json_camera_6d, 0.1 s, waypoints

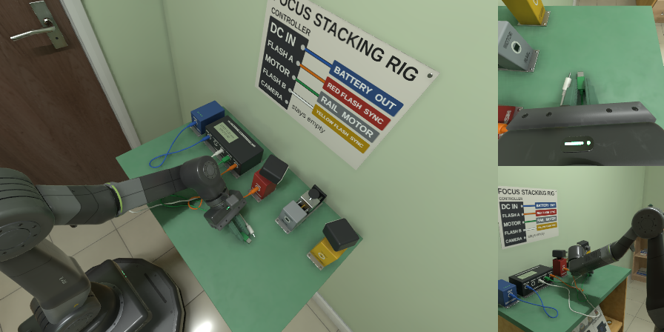R -20 196 695, 46 81 37, -64 59 -49, 14. Base. Camera 701, 10 -56 -82
{"arm": {"position": [-0.020, 0.196, 0.695], "rotation": [0.614, 0.015, -0.789, -0.641, 0.593, -0.487], "gripper": 0.014}, "base": [0.000, 0.000, 0.000]}

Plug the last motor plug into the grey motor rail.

{"arm": {"position": [-0.014, 0.195, 0.685], "rotation": [0.613, 0.016, -0.790, -0.641, 0.593, -0.486], "gripper": 0.000}, "base": [0.000, 0.000, 0.000]}
